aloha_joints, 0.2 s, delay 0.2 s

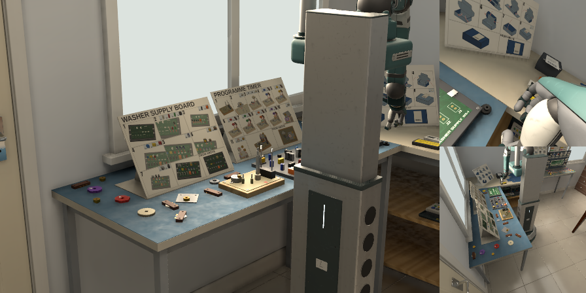R joints -20 85 88 -31 23, 570 210 872, -1 25 -97, 100 2 -1, 22, tips 16 22 106, 17 72 107, 6 44 75. Torso joints 942. Base. Camera -1727 -1145 1625, 66 69 -31, 72 -70 -1
[-0.341, 1.485, 1.528, -0.550, 0.407, 0.22, 0.016, 0.022, 0.106, 0.017, 0.072, 0.107, 0.006, 0.044, 0.075, 0.942, 0.000, 0.000, 0.000]

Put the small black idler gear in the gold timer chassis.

[-0.341, 1.597, 1.313, -0.463, 0.449, 0.23, 0.016, 0.021, 0.106, 0.017, 0.073, 0.107, 0.006, 0.044, 0.075, 0.942, 0.000, 0.000, 0.000]
